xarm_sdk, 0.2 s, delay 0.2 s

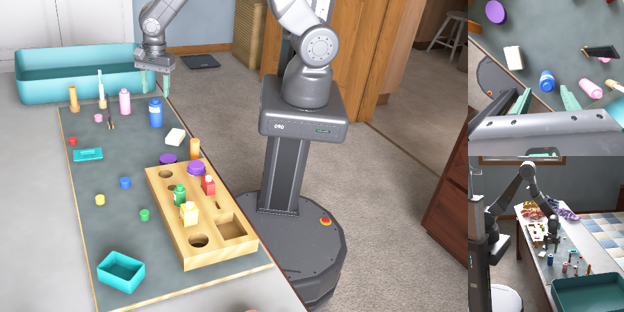R 83 -457 842, 1 0 -100, -17 -98 0, 58. Base. Camera 1246 -162 1400, -83 -3 -55, -8 99 8
arm.set_servo_cartesian([82.9, -457.4, 841.8, -179.8, -0.5, -9.9])
arm.set_gripper_position(449)
base.move(0.0, 0.0, 0.0)

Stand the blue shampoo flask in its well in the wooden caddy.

arm.set_servo_cartesian([78.6, -461.1, 837.0, -179.9, -0.3, -9.8])
base.move(-0.1, 0.0, 0.0)
